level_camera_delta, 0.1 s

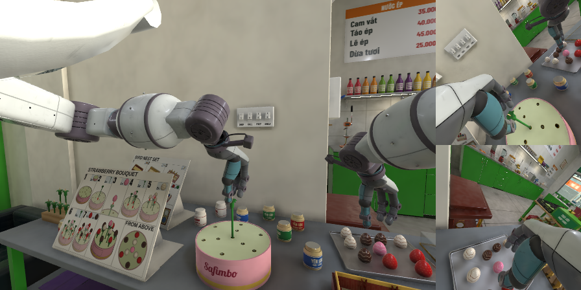R 483 300 628, -1 100 1, 93 0 35, 58, tips 22 18 153, 34 97 155, 9 97 155. L 39 196 590, -7 99 14, -49 9 -87, 31, tips 21 -32 153, 33 -82 155, 9 -86 155. Base. Camera 417, 0 9 100, 100 2 0

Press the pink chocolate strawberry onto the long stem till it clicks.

R503523504500507499489t500506500i500496500m500496500 L491462505500501500501t500500500i500498500m500502500 B500500500
